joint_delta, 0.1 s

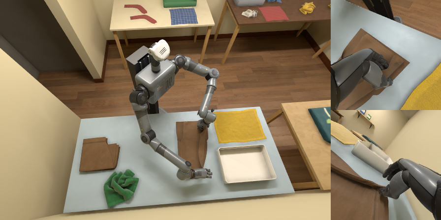R joints 35 31 -11 62 84 -45 -57, 743 -240 44, 36 31 -88, 67 57 48, 34, tips 17 22 124, 26 72 125, 6 73 125, -15 70 121. L joints 64 43 -75 101 80 -80 -84, 527 78 40, 45 22 -87, 78 38 50, 34, tips 17 -22 124, 26 -72 125, 6 -73 124, -15 -71 121. Torso joints 657. Base. Camera 606 -540 1329, -31 35 -88, 76 65 0

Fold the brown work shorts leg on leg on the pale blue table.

R499500500500500500500490t501509498i500495498m500497500r500497500 L500499498502497500503491t501492498i500505499m500503500r500505500 B500500500
